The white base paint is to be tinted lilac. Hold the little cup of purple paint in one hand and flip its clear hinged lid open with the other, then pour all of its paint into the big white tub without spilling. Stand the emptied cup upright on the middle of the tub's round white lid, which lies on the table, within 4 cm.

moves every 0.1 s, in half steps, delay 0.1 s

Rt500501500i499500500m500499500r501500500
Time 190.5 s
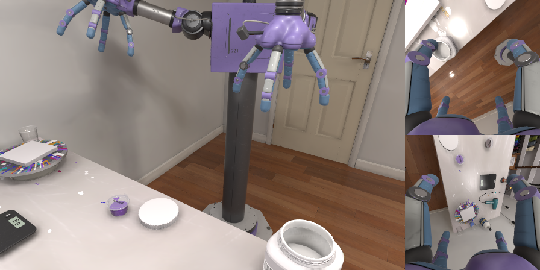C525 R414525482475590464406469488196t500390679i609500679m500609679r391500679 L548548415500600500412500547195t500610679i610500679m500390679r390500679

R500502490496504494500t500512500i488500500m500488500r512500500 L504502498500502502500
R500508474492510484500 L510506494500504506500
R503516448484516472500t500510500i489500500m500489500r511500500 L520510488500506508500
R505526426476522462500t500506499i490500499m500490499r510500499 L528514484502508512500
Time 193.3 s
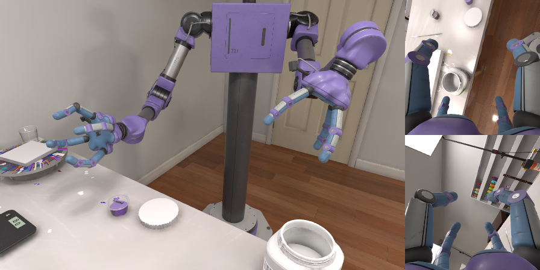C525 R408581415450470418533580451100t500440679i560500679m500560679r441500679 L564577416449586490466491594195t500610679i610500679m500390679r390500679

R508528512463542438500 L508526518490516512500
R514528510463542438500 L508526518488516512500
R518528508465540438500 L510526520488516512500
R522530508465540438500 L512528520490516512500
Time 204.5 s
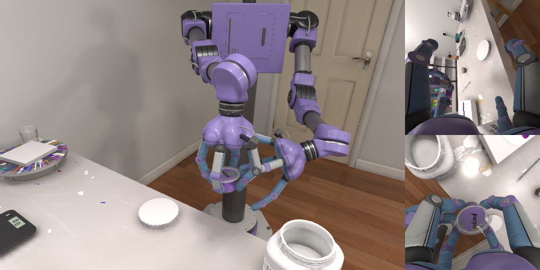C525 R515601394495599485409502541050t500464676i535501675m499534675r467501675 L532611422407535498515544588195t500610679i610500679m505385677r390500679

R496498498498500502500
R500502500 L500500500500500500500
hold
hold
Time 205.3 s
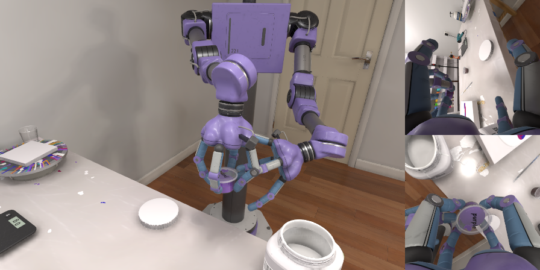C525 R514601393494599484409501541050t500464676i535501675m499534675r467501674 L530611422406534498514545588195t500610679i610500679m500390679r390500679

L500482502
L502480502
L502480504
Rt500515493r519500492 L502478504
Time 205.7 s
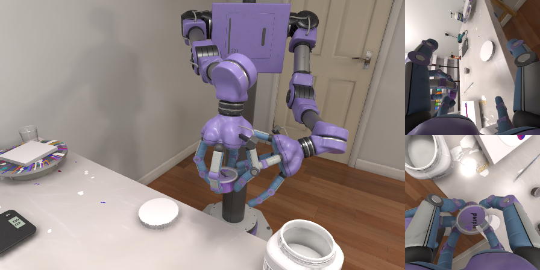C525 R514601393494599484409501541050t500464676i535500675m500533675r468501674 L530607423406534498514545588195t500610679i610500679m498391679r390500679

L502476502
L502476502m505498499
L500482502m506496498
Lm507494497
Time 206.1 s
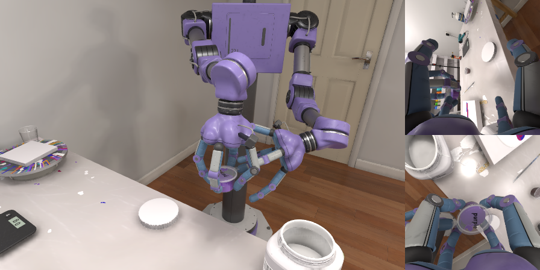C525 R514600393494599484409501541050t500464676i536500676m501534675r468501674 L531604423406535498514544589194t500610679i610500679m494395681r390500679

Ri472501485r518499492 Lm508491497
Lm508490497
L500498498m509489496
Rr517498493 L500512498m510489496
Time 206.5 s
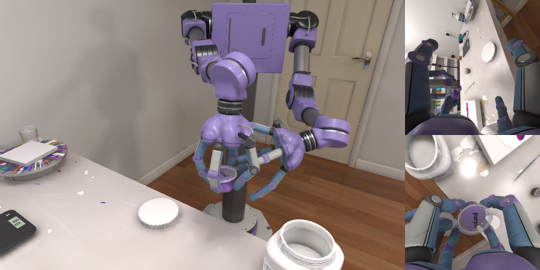C525 R514600393495599484409502541050t500464675i536500676m501534675r469501674 L531603423406534498514543589195t500610679i610500679m494395680r390500679

L500526496m511488495
L498534496m511488495
L498534494m508490496
L496520496
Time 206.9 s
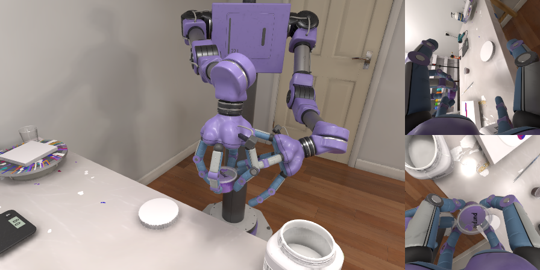C525 R514601393494599484409501541050t500464676i536500675m501533675r468501674 L530608423406534498514545588195t500610679i610500679m504387677r390500679

L496508498m503496499
Lm502499500
Lm501501501
Rt501515493i471501485m503476488r517498493 L500500500m501503501
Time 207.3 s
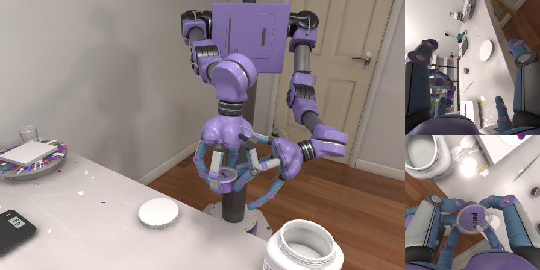C525 R514601393494599484409501541050t500464676i535500675m501533675r468501675 L530610422406534498514545588195t500610679i610500679m506383676r390500679

Lm500504501
L500498500m499504501
L500490500m498503501
L498480500m497503501
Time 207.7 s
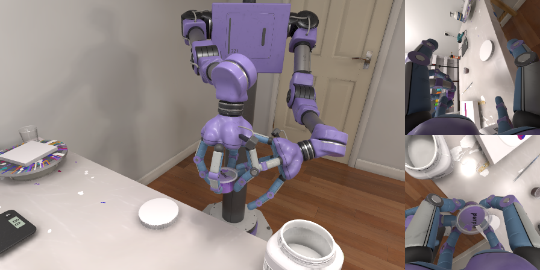C525 R514601393494599484409501541050t500464676i535500675m500533675r467500675 L530610422406534498514545588195t500610679i610500679m505388678r390500679

L498472502m497502501
L498470502m499501500
L498470502m502499500
L498472502
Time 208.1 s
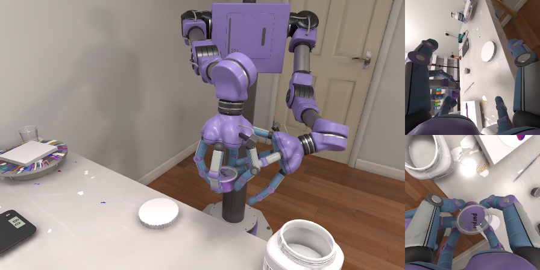C525 R514600393494599484409501541050t500464676i535500675m500533675r468500675 L530605422406535498514544589195t500610679i610500679m494395680r390500679

Rt501515493i471501484 L500480502m506494498
Lm508492498
L500494500m510490497
Lm511488496
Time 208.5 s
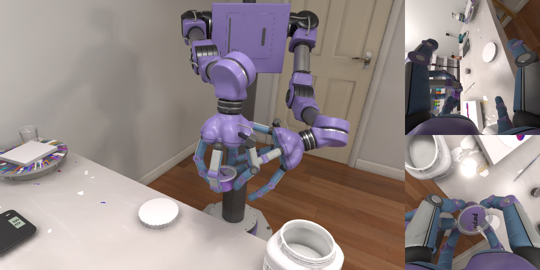C525 R514600393495599484409502541050t500465675i535501675m500534675r468501675 L530602423406535498514543589193t500610679i610500679m490397681r390500679

L498494500m513488496
Rt501514494i470500483m504475487r516498493 L496486498m514486495
L496478498m515486495
L496480498m516485494
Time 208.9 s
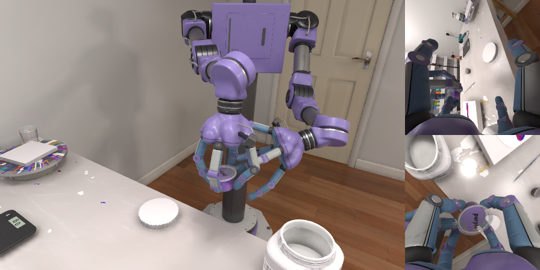C525 R514600393495599484409502541049t500465675i536501675m500534675r468501674 L529602423406535498514542590194t500610679i610500679m491396681r390500679

Lm517484493
Lm518483493
Lm519482492
Lm519481492
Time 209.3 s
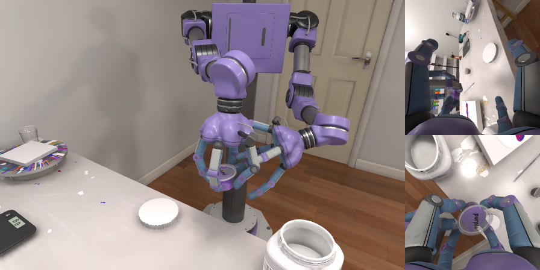C525 R514599393495599484409502541049t500465675i536501675m500534675r468501674 L529601423406535498514541590195t500610679i610500679m492395680r390500679

L496482500m520481491
L496474500m521481490
Rt501514494i469499483 Lm513489494
Lm493507504
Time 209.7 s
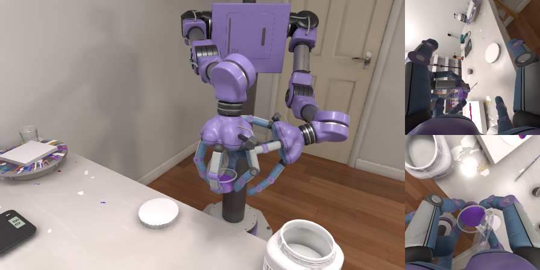C525 R514601394495599485409501541049t500464676i535500675m500533675r467499675 L529597422406534498514544589195t500610679i610500679m513378672r390500679

Lm490512507
Lm489511506
Rt501516492m505478488
hold
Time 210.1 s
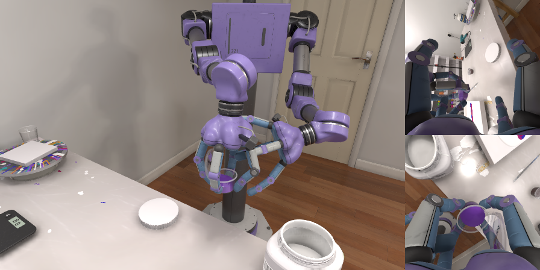C525 R514601393494599484409501541049t500464676i535500675m500532674r467499675 L529598423406534498514545588195t500610679i610500679m502388678r390500679

L490500496500500502500
L474500488498500504500
L458504479498500506500
L450510477498500506500
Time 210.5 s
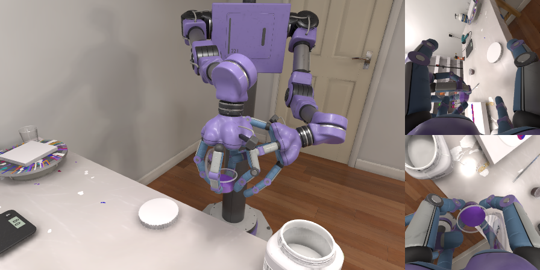C525 R514601393494599484409501541049t500464676i535500675m500532674r467499675 L525598421405532498514546588195t500610679i610500679m500389679r390500679

L450514479498500506500
L450516481498500504500
L454514481498500502500
L460512484
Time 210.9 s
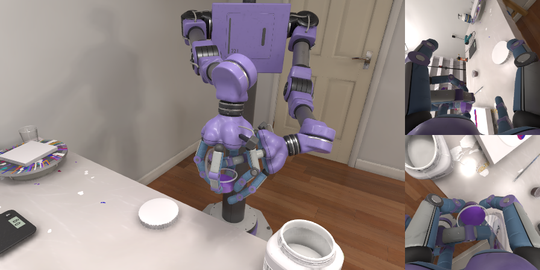C525 R514601393494599484409501541049t500464676i535500675m500532674r467499675 L514600417404528498512548587195t500610679i610500679m500389679r390500679

Rt501516493i470499483m506478489r517501493 L468510486
L476506490
L486504494
L494502498
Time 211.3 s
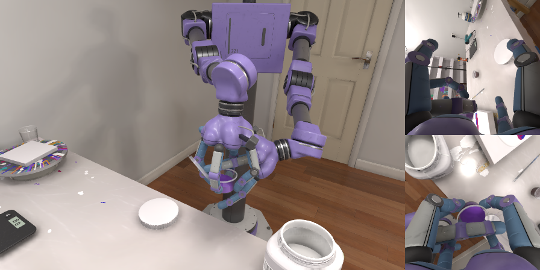C525 R514601393494599484409501541049t500464676i535500675m500532674r467499676 L508602414404528498512548587195t500610679i610500679m500389679r390500679

hold
hold
hold
L510496502
L524494508
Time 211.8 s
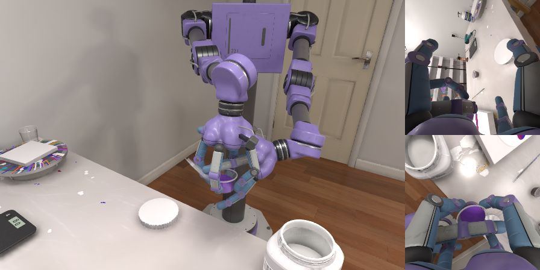C525 R514601393494599484409501541049t500464676i535500675m500532674r467499676 L508602414404528498512548587195t500610679i610500679m500389679r390500679

L544490517
Rt501516492m506479489r517501492 L558486525
L576482531
R498500502 L592482537
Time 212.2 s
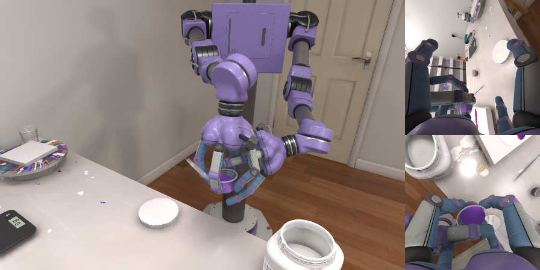C525 R514601393494599484409501541049t500464676i535500675m500532674r467499676 L516600417404528497512548587195t500610679i610500679m500389679r390500679

R486504506 L600482539
R470508512 L602480541
R448514521 L602478539
R432518529 L604480539
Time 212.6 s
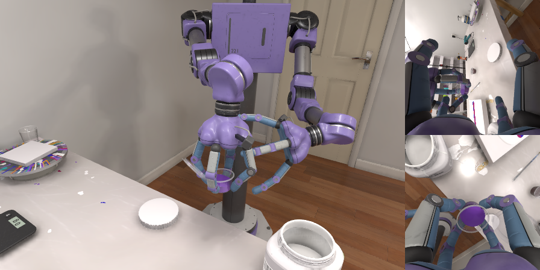C525 R511602395494599484409501541049t500464676i535500675m500532674r467499676 L536596425404529497511548587195t500610679i610500679m500389679r390500679

R416526537502500500500 L604480539
R405528541504500500500 L602480539
R401530543 L590482535
R401532543504502500500t501517492m507480490 L574486529
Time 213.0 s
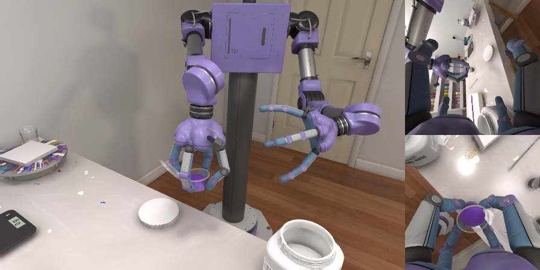C525 R494607402494599485409501541049t500464676i535500675m500532674r467499676 L558592434404529497511548587195t500610679i610500679m500389679r390500679

R401534543 L554488521
R401534543504500500500 L536492512
R403536543506500500500 L518496506
R405540541506500498500
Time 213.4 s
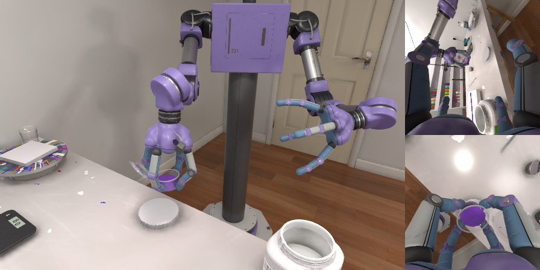C525 R473614411494599486409500541049t500464676i535500675m500533674r467500676 L570589439404528497512548587195t500610679i610500679m500389679r390500679

R405542541506502498500
R405546541506502500500
R410550539506500500500
R414556537506500500500
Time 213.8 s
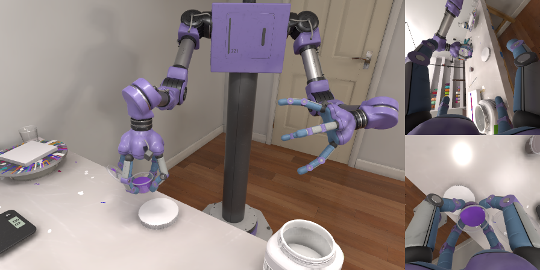C525 R453623420495599491409499542049t500464676i535500675m500533674r467500676 L571589439404528498512548587195t500610679i610500679m500389679r390500679

R418566535508502500500
R428574531508502498500
R444578525506500498500
R460576518506500500500
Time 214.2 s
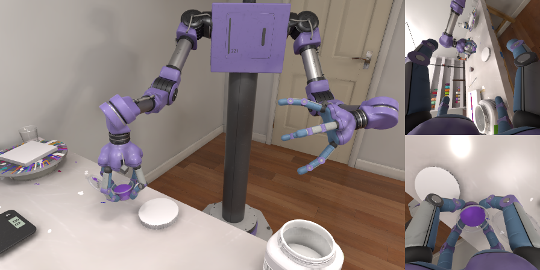C525 R436636428496600496409498542049t500464676i535500675m500533674r467500676 L571589439404528498512548587195t500610679i610500679m500389679r390500679

R480568508t501517491i470499484r517500491
R492552504
R498532502
R500516500
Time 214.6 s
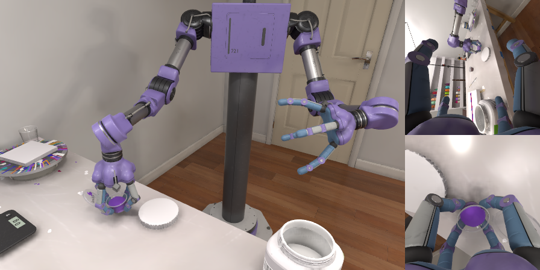C525 R430651430497600499409497542049t500464676i535499675m501533674r467500675 L571589439404528498512548587195t500610679i610500679m500389679r390500679

R502508498
hold
hold
hold
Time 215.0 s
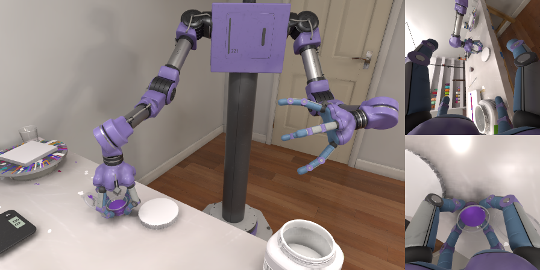C525 R430653430496600499409497542049t500464676i535499675m501533674r467500675 L571589439404528498512548587195t500610679i610500679m500389679r390500679

Rt501513494i477499489m504485493r513499494
Rt500504498i492500497m502495498r504500498
Rt500499500i501500500m500501500r499500500
Rt500497500i503500500m500503500r497500500
Rt500495500i504500500m500504500r495500500
Rt500490502i509500502m500511502r488500502
Rt500490502i510500503m500512503r487500503
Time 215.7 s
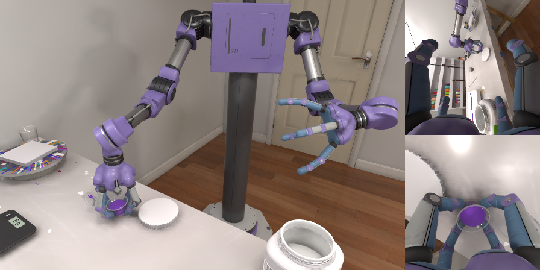C525 R430653430496600499409497542056t500460676i539500675m500536675r464500676 L571589439404528498512548587195t500610679i610500679m500389679r390500679

Rt500494502m500510503
R500498500t500493501i509500501m500511502r490500501
R506490502496500498500t500489501i512500501m500513501r488500501
R512482504490500496500
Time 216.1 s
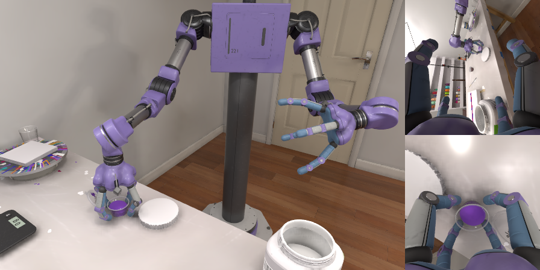C525 R430653430496600499409497542079t500450678i549500678m500548678r451500678 L571589439404528498512548587195t500610679i610500679m500389679r390500679

R510480506480500492500
R504482504474500490500i503500500
R500486506470500488500 L500500500
R498488504466498486500
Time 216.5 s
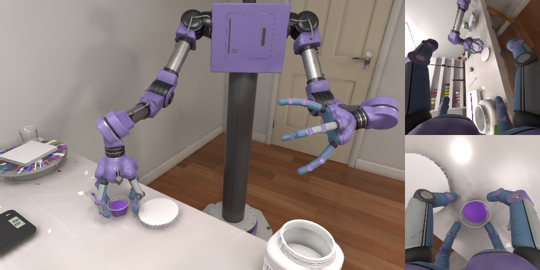C525 R432649431501599486409506542098t500441679i559500679m500559678r441500679 L571589439404528498512548587195t500610679i610500679m500389679r390500679

R498490504464498484500
R496490504466498484500
R496492502466500486500
R496494502464500486500
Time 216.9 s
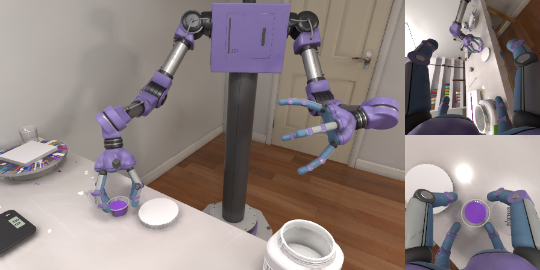C525 R432646431511592463411525537099t500441679i559500679m500559678r441500679 L571589439404528498512548587195t500610679i610500679m500389679r390500679

R496496502464498486500
R494496500464498486500
R494496498464498486500
R494498498464500486500
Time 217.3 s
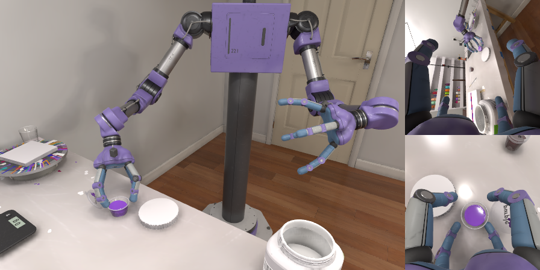C525 R432645430520579441414542528099t500441679i559500679m500559678r441500679 L571589439404528498512548587195t500610679i610500679m500389679r390500679

R496498496466500486500
R498500496466500486500
R498500496470500488500
R498504498474500490500
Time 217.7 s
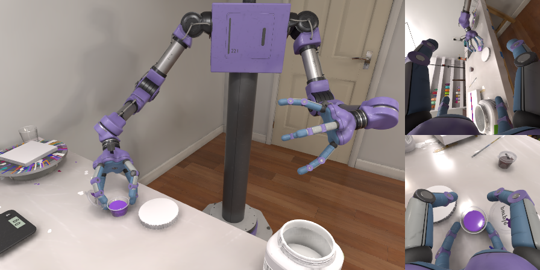C525 R432643429527559424419557515099t500441679i559500679m500559678r441500679 L571589439404528498512548587195t500610679i610500679m500389679r390500679

R500502498482500492500
R500502498488500496500
R500500498492500498500
hold
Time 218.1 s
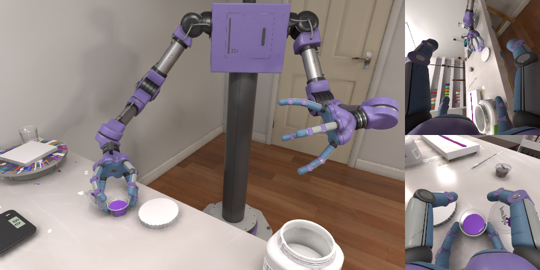C525 R431643428530547417422563507099t500441679i559500679m500559678r441500679 L571589439404528498512548587195t500610679i610500679m500389679r390500679

hold
hold
R498500500t500502500i497500500m500497500r504500500
R496502498t500507499i489500498m500490498r511500498
Rt500510500i490500500m500490500r511500500
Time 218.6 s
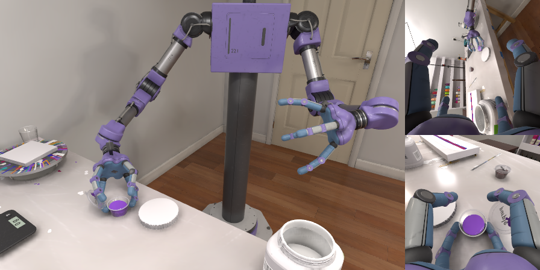C525 R431643428530545416423563506097t500442679i558500679m500558678r443500679 L571589439404528498512548587195t500610679i610500679m500389679r390500679

Rt500506499i492500499m500493499r508500498
R500498500t500511496i484500495m499482495r518501494
Rt500518493i472500489m498470489r530501488
Rt500519493i473500488m498468487r531502487
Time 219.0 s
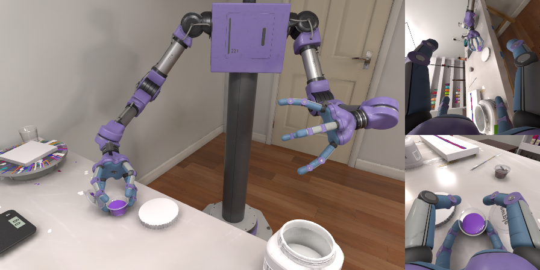C525 R431644428530545416423563506076t500454676i543500676m504549677r453496677 L571589439404528498512548587195t500610679i610500679m500389679r390500679

Rt500511496i484500493m495474489r526506489
Rt500499501i501500502m491484495r515510495
Rt500485508i525500512m490509506r489509506
Rm488511506r486511507
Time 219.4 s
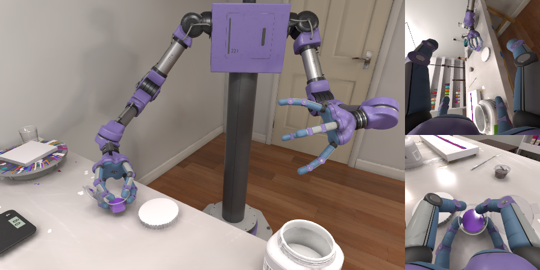C525 R431643428530545416423563506055t500466672i525500669m511540674r462489674 L571589439404528498512548587195t500610679i610500679m500389679r390500679

Rm488510505r487511506
Rm491504502r494510503
Rm494500501r499508501
Rt500499500m495498499r502507499
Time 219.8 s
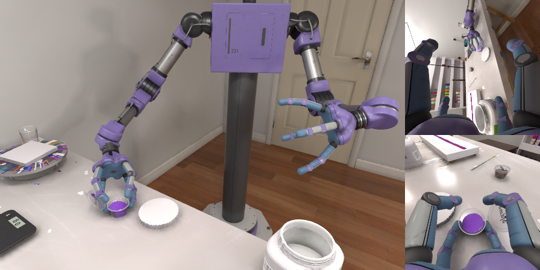C525 R431643428530545416423563506081t500453679i547500679m498553681r446501681 L571589439404528498512548587195t500610679i610500679m500389679r390500679

Rm497496499r504504498
R500500500m498494498r506503498
R502490500m498493498r507502498
R504476498m499492498r508502498
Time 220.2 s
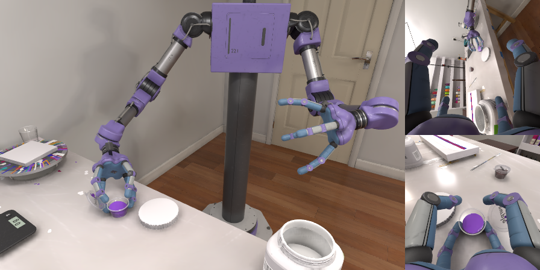C525 R431643428530545416423563506081t500453679i547500679m498553681r446503681 L571589439404528498512548587195t500610679i610500679m500389679r390500679

R512458494m499491497r510501497
R526444486m499491497r510501497
R546434477500498500500m498490497r511501497
R564430467500496502500
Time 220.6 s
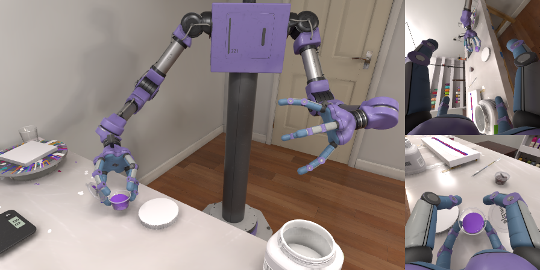C525 R435634426530545416423563506078t500453679i547500679m501550679r449500679 L571589439404528498512548587195t500610679i610500679m500389679r390500679

R576434461498492504500m496491498r510503498
R583442459498490506500m496491498r510503498
R585448457498486508500m496490498r510504498
R587454455498484510500m495490498
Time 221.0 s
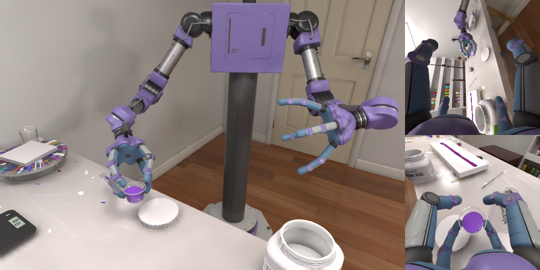C525 R451621418534546418420560501077t500453679i547500679m501549679r451498679 L571589439404528498512548587195t500610679i610500679m500389679r390500679

R589458453496484510500r510505497
R591462453496484510500r510506497
R593466453496482512500m494490497
R593468453498482512500
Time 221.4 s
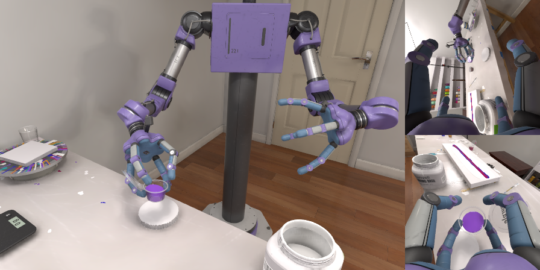C525 R471612408540546421416554489076t500453679i547500679m502548679r452498679 L571589439404528498512548587195t500610679i610500679m500389679r390500679

R593470453498482510500m493490497r510507497
R593472453496482510500
R593474453496482512500
R593474453496482512500m492489497r511508497
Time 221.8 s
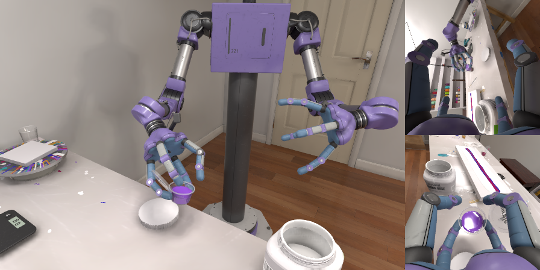C525 R491606398546548425414546477076t500453679i547500679m502548679r452498679 L571589439404528498512548587195t500610679i610500679m500389679r390500679

R593476451498482510500
R593480451498484510500m492489496
R595480451496484510500r511509496
R597482453496484510500m491489496
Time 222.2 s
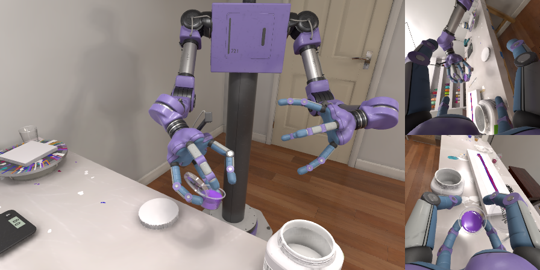C525 R511601388552550431415539465076t500453679i547500679m501548679r452498679 L571589439404528498512548587195t500610679i610500679m500389679r390500679

R595484453498486510500
R595486453498488508500r512509496
R595486451498490508500
R595488451498490508500m491488496
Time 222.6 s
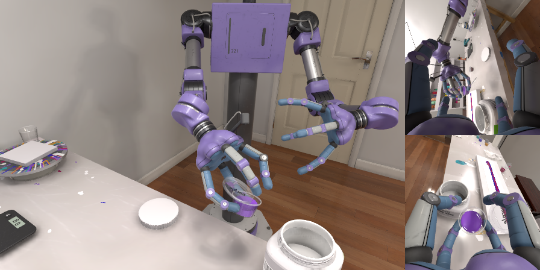C525 R531598377555552435417532455076t500453679i547500679m501548679r452499679 L571589439404528498512548587195t500610679i610500679m500389679r390500679

R589490455498492506500r513510496
R578494461498496504500m490488496
R562498467500498502500
R548498475m490487496
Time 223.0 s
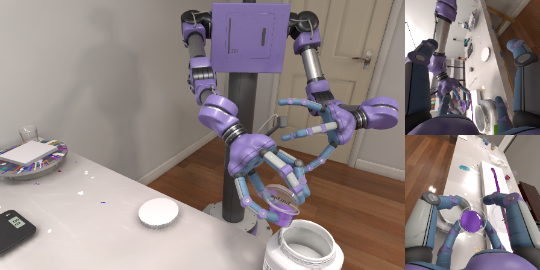C525 R550597369557554438418528450076t500453679i547500679m501548679r452499679 L571589439404528498512548587195t500610679i610500679m500389679r390500679

R528498484
R514500492m490487496r514510496
hold
R500500498
